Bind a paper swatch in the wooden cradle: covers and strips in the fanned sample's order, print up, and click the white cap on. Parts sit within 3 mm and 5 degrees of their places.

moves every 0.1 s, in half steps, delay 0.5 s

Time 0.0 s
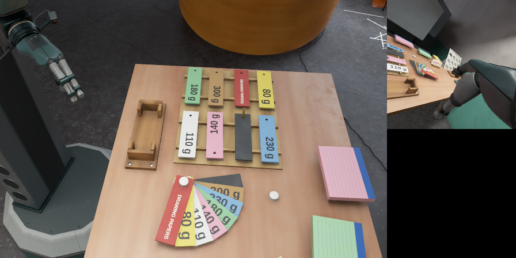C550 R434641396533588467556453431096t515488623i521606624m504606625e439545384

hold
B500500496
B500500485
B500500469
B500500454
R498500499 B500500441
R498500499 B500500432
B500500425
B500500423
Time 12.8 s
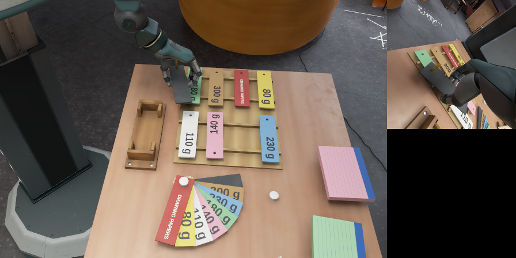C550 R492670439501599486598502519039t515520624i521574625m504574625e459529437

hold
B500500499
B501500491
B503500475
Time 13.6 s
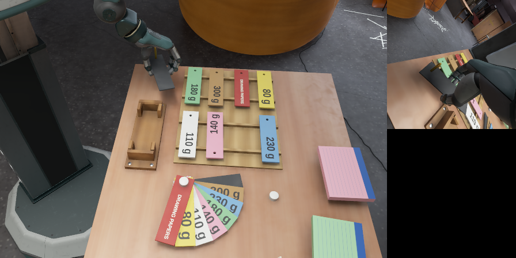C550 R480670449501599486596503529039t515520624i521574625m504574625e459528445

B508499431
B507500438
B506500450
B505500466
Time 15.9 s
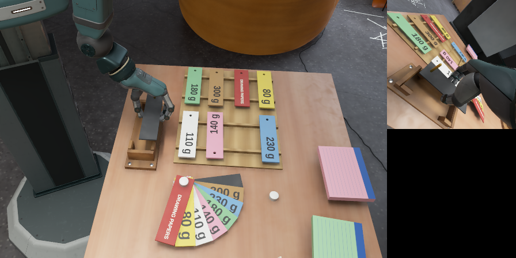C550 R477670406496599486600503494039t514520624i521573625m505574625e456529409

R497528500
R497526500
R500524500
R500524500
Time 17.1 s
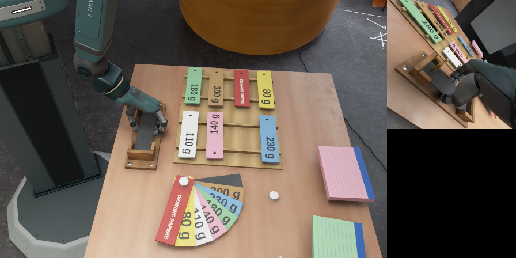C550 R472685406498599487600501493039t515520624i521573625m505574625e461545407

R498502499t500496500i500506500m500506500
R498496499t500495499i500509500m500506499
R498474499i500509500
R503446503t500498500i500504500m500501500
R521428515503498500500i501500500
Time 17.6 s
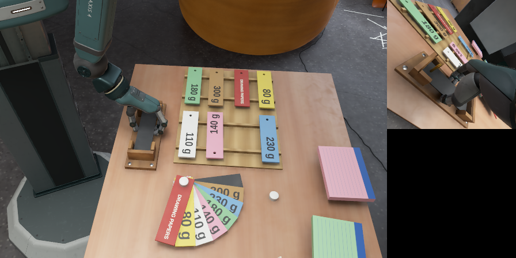C550 R472685407498599487600501493041t515518625i521573625m505574626e462546408

R544428532504494498500i500498500
R568450550506490500500
R583478563506488500500
R590494570507488501500
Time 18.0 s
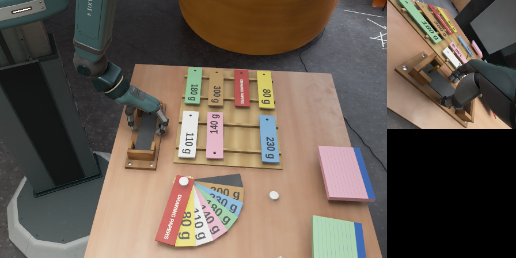C550 R472683407498599487600501493053t515513624i521581625m505581625e461544408

R593498572507490498500
R593496572507490498500
R592496571506490500500
R592496571506490500500
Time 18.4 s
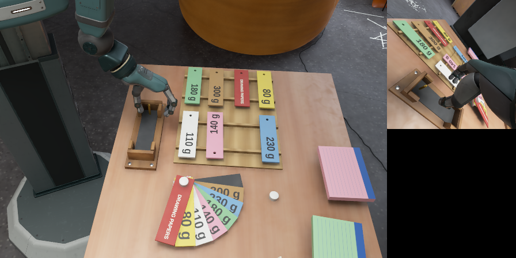C550 R480670412499599489600501497053t515513625i521581625m505580625e457529414

R591498573506492500500
R591498573506492500500
R587496570504494498500
R572498557504496498500
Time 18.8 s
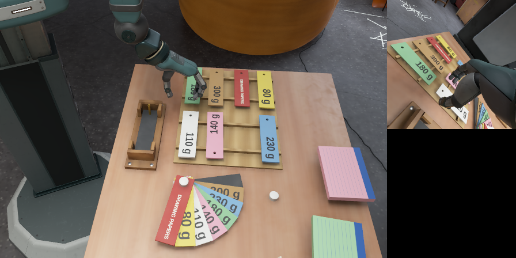C550 R499669427500600494600501505053t515513625i521581625m505580625e458529425

R554498544504498498500
R529498525
R511498509
hold
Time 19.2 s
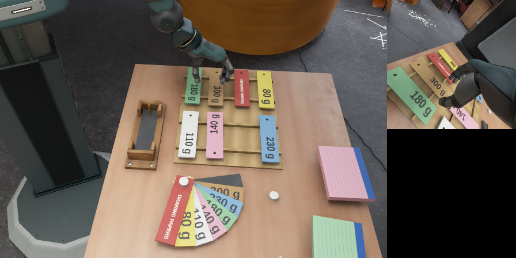C550 R518669441499600497599501511053t515513625i521581625m505580625e460533434

hold
B496500496
B484500486
B467501472
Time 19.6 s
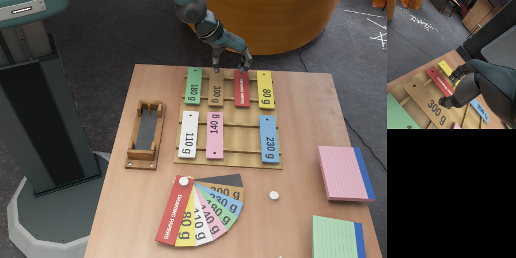C550 R530668450500600499599500513053t515513625i521581625m505580625e461538438

R497498503 B453502460
B446502454
B448502456
B458501464
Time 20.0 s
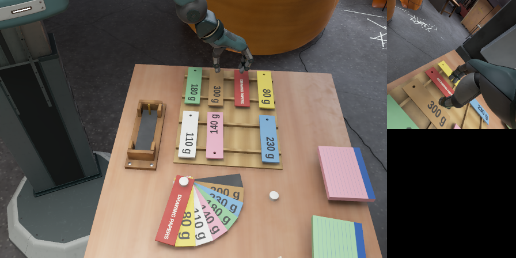C550 R530669450500600500599500512053t515513625i521581625m505580625e461538438

B473501477
hold
R501500498
hold
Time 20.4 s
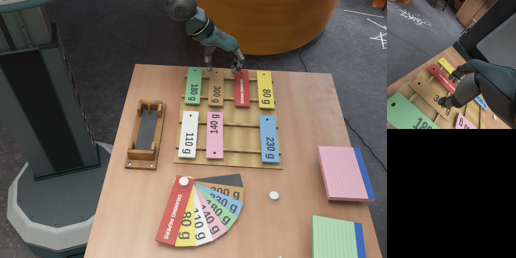C550 R523668451500600499600500501053t515513625i521581625m505580625e455538445

R500500500
hold
hold
hold
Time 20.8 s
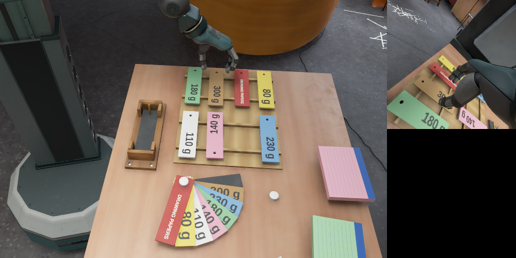C550 R520668452500600499600500495053t515513625i521581625m505580625e451538451

hold
hold
R501530496500502500500
R502562491503504500500
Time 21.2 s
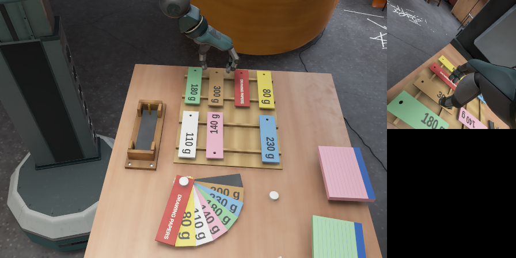C550 R521668452500600500600500495053t515513625i521581625m505580625e451538451

R502574491
R501564496
R498548499
R498532499
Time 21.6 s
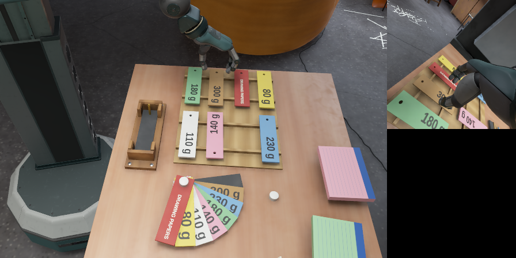C550 R521669451500600500600500495053t515513625i521581625m505580625e451538451

R498516499
R498506499
R498502499500500500500
R500500500
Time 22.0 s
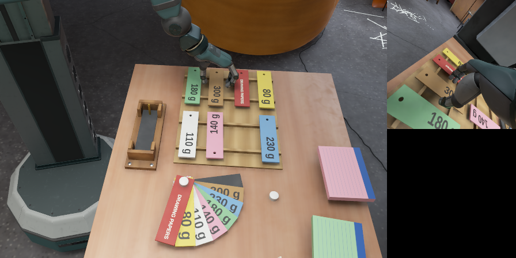C550 R521683450500600501600500493053t515513625i521581625m505580625e454549450

Rt500506500i500494500m500494500
Rt500512500i500488500m500488500
Ri500488500m500488500
Rt500502500i500499500m500499500
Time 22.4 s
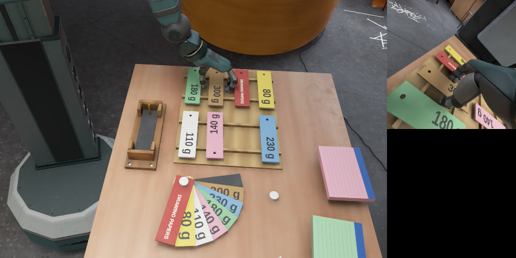C550 R521686450500600500600500493053t515513625i521581625m505580625e455553450

Rt501508498i500498499m500500498
Rt501516496i500495498m500498498
R500494500t501517496i500491498m500495498
R500470500t501517497i500488498m500492499
R493444502t501516497m500492498
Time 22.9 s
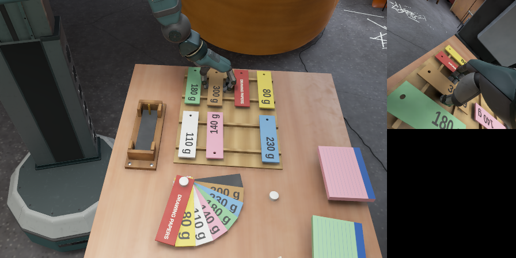C550 R521686450500600500600500493040t515518625i521573626m505573626e455553450

R468432512500498500500
R439436524500494500500
R413458536500492500500
R397480543499490502500
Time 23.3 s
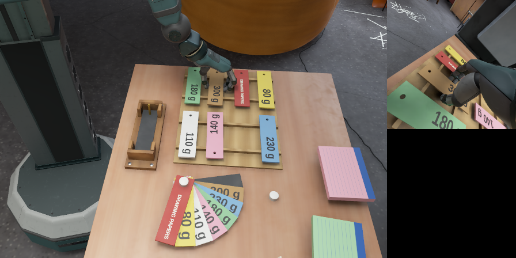C550 R521686450500600500600500493039t515520624i521575625m505575625e455553450

R390494545499488502500
R391496546499488502500
R391496546500488500500
R394496546500488500500
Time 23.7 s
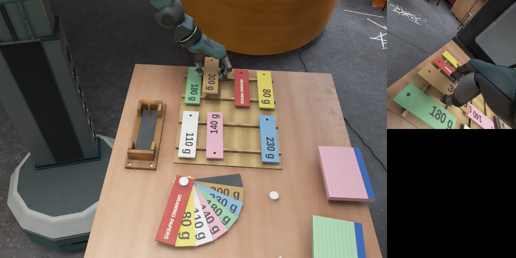C550 R515674452501600500600500495039t515520624i521573625m504573625e451540451

R411498539499488502500
R434498530499490502500
R463500518
hold
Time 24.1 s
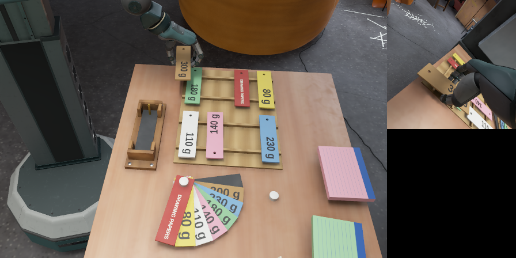C550 R494671461501600499600499503039t515520624i521573625m504573625e448532456

hold
hold
R500498500500500500500
B501500500
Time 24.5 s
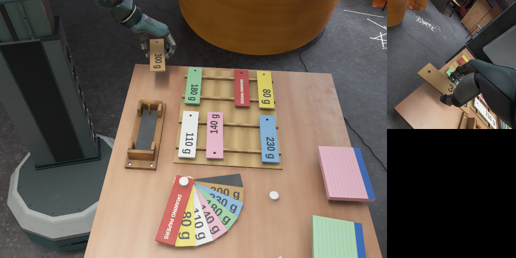C550 R475670468501600499599499511039t515520624i521573625m504573625e447529462

B508500495
R500500500 B521500487
B537499475
B550498464
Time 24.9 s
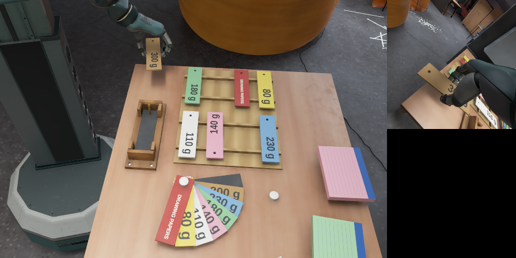C550 R474670469501600499599500512039t515520624i521573625m504573625e447529463

B558497459
B561497458
B560497460
B554497465
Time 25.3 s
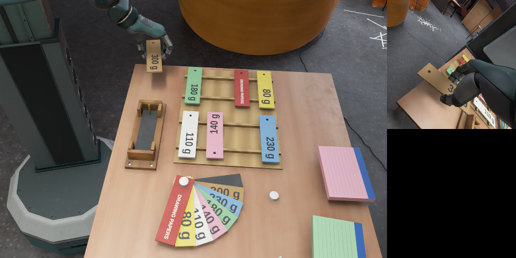C550 R475670464501600498599500511039t515520624i521573625m504573625e447529459

B544498471
B530498481
B514498491
hold
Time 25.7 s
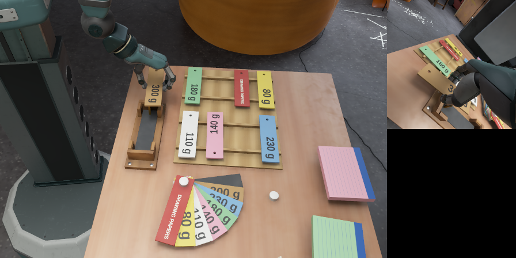C550 R477670429500600499600500500039t515520624i521573625m504573625e450529430

hold
hold
hold
hold
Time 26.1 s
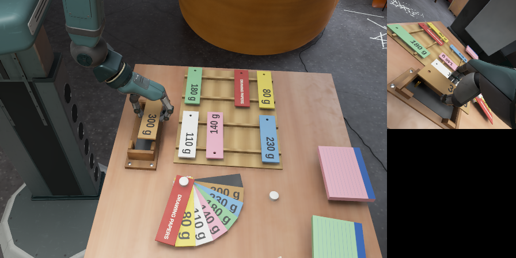C550 R477670405500600499600500493039t515520624i521573625m504573625e450529405

hold
B500500500
hold
hold
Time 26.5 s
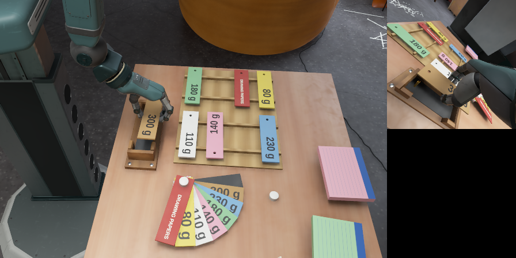C550 R477670405500600499600500493039t515520624i521573625m504573625e450529404

hold
hold
R482506503500498500500
R469514505497496500500
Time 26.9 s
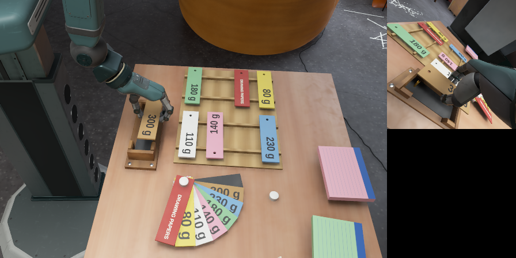C550 R477670405500600499600500493039t515520624i521573625m504573625e450529404

R472520505
R486520504
R496518502
R500518500
R500516500
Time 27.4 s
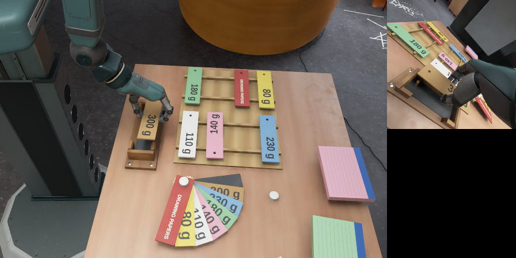C550 R476670405500600499600499493039t515520624i521573625m504573625e450530404

R498514499
hold
R500502500
hold
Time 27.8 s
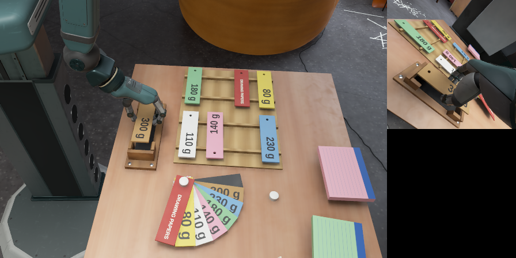C550 R472674406500600498600500495039t515520624i521573625m504573625e452534404

hold
hold
R500516500
R500532500
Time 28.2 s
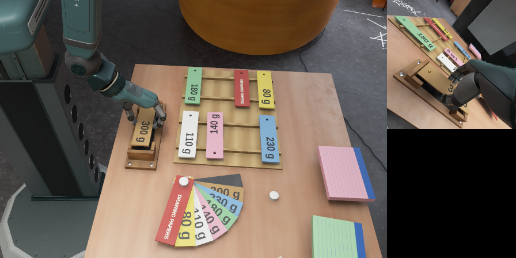C550 R472677406500600498600500495039t515520624i521573625m504573625e453537404

R499540502i499489498m500494499
R500536500
R499522502
R500508500
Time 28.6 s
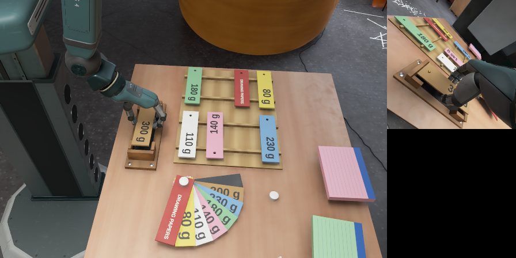C550 R472677406500600498600500495039t515520624i521573625m504573625e453537404

hold
hold
Rt500509499i500494499m500497499
R500502500t499500500i500499500m500499500
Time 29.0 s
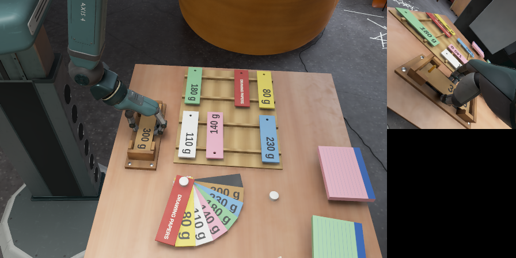C550 R472685406500600498600500495039t515520624i521573625m504574625e455544404

Rt500498500i500502500m500502500
R497502500t500496500i500504500m500505500
Rt500494500i500507500m500507500
R497496500t500494500i500507500m500507500
R500474500t500494500i500507500m500504500
R504446501t500498500i500502500m500501500
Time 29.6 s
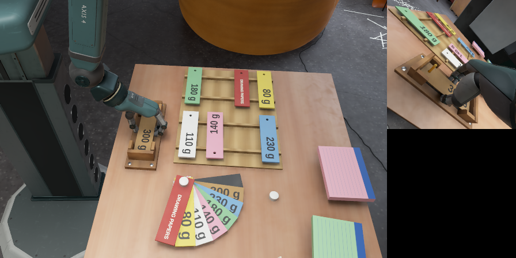C550 R473685406500600498600500495041t515518625i521574625m504574626e455545404

R525428498t500501500i500499500m500499500
R548426496
R579448494500500500500
R600476494
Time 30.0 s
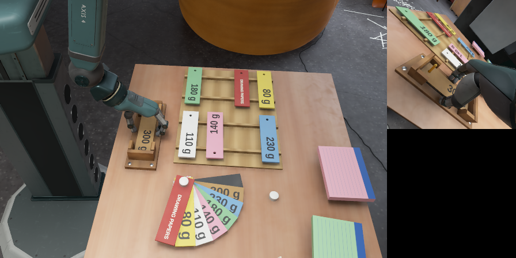C550 R472685406500600498600500495053t515513624i521581625m504581626e455545404

R612494493
R614496493
R614496493501502498500
R613498492
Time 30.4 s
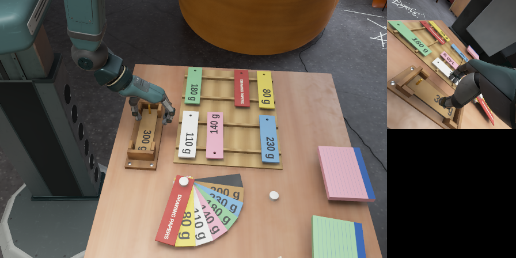C550 R479671405500600498600499495053t515513624i521581625m504581626e451532404

R613498492
R612498493500500500500
R612496493
R612496493
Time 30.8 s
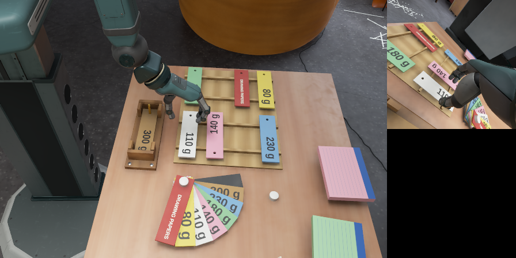C550 R502669404500600498600500495053t515513624i521581625m504581626e450531404

R612496493
R607498492
R590498493501502498500
R568498495
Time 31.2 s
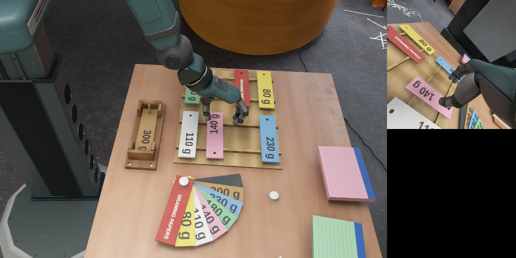C550 R525669403500600499600500494053t515513624i521581625m504581626e453538404

R537498497
hold
hold
hold
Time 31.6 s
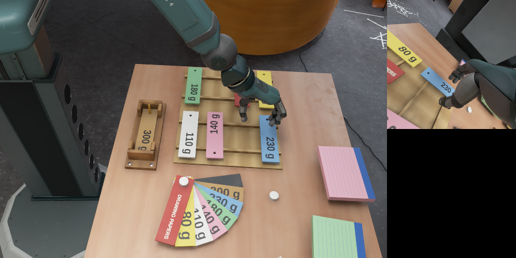C550 R547668401499600499600501494053t515513624i521581625m504581626e457551404

R500500500
R500504500
R500532500
R503560500
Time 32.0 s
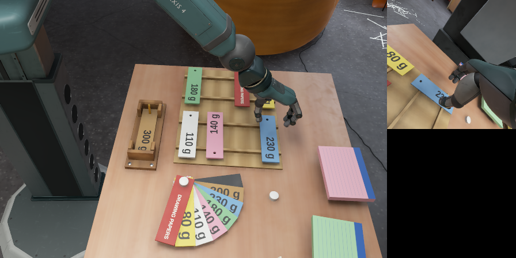C550 R554668401500600499600500493053t515513624i521581625m504581626e458559404

R503572500
R501562498498498499500
R498548499
R497534500
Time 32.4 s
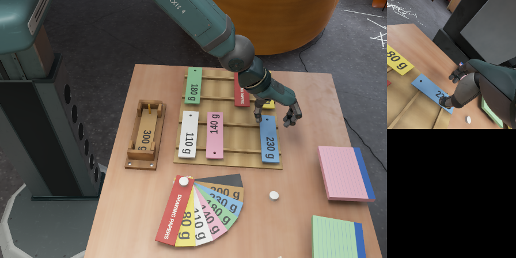C550 R554669401500600499600500493053t515513624i521581625m504581626e458559404

R500518500
hold
hold
hold
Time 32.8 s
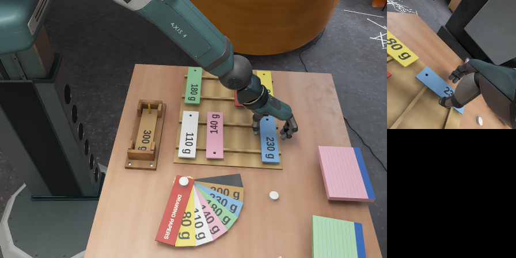C550 R554682401500600499600500494053t515513624i521581625m504581626e458571404

Rt500512500i500488500m500488500
hold
Rt500511500i500488500m500489500
Rt501503499i500500499m500501499
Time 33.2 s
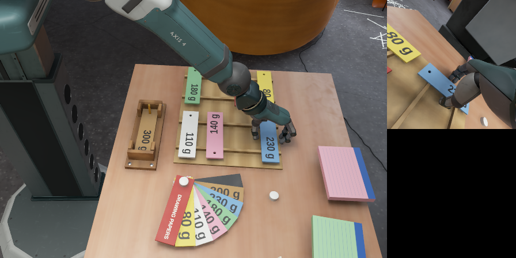C550 R554686401500600499600500494053t515513624i521581625m504581626e458577404

Rt501510498i500497499m500500498
Rt502517496i500493498m500498498
R500486500i500491498m500495498
R500462500t501517496i499488497m500492498
R487440502i499487498
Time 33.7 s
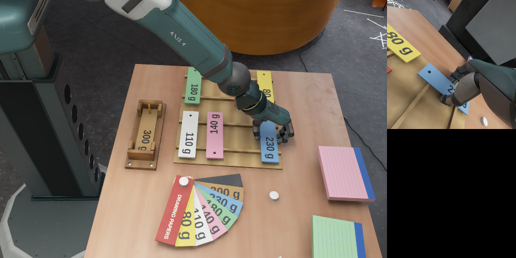C550 R554686401500600499600500494040t515518625i521573626m504573626e458577404

R463430503
R434442504i500488498
R408466505
R396488508
